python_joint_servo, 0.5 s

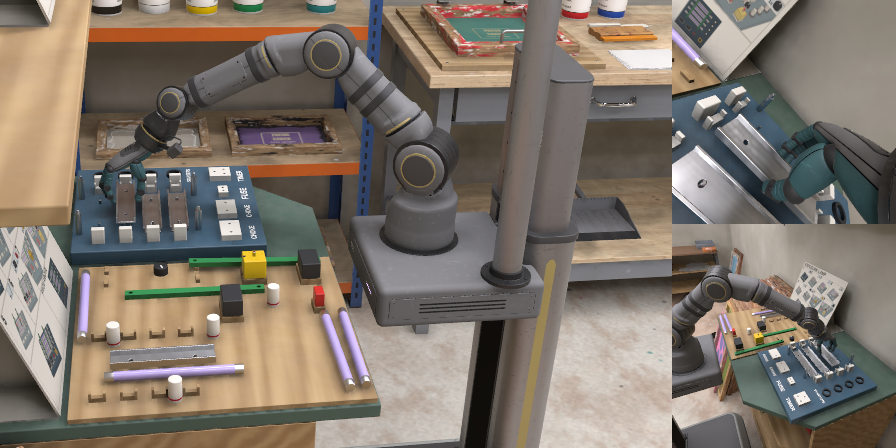R joints 31 40 12 81 15 26 -35, 606 -170 67, 0 0 -100, 100 0 0, 31, tips 13 16 104, 17 60 106, 3 60 106. Torso joints 524. Base. Camera 564 1674 969, -18 -87 -46, -98 18 5
arm.servo_j([0.538, 0.700, 0.209, 1.419, 0.256, 0.448, -0.618])
arm.gripper.move(0.031)
arm.move_thumb(0.013, 0.016, 0.104)
arm.move_index(0.017, 0.060, 0.106)
arm.move_middle(0.003, 0.060, 0.106)
torso.move(0.524)
base.move(0.000, 0.000, 0.000)

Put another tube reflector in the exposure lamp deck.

arm.servo_j([0.597, 0.743, 0.276, 1.454, 0.288, 0.365, -0.696])
arm.gripper.move(0.016)
arm.move_thumb(0.014, 0.031, 0.102)
arm.move_index(0.017, 0.050, 0.103)
arm.move_middle(0.004, 0.055, 0.104)
